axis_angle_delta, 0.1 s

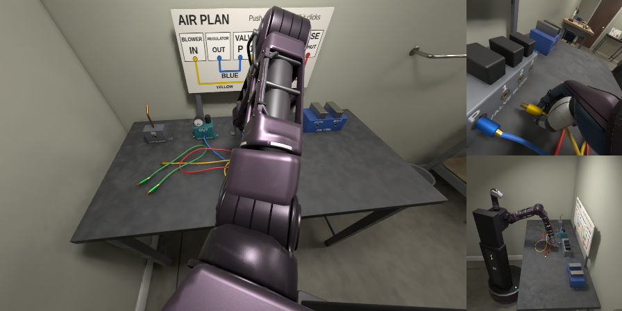R 151 -615 49, 22 -24 -95, -91 -41 -10, 8, tips 14 28 104, 20 51 105, 5 46 104, -9 36 47, -18 35 43. Base. Head -71 48. Camera 75 -78 531, 22 -63 -74, -95 -32 0

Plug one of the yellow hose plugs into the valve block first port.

position: 0.5 -1.0 0.0; rotation: -0.90 -0.43 0.00 4.5; gripper: 0.0; thumb: 0.1 1.8 -0.7; index: -0.2 -1.0 -0.3; middle: 0.0 -0.6 -0.3; ring: 0.0 -0.1 0.0; little: 0.0 0.0 0.0
base: 0.0 0.0 0.0
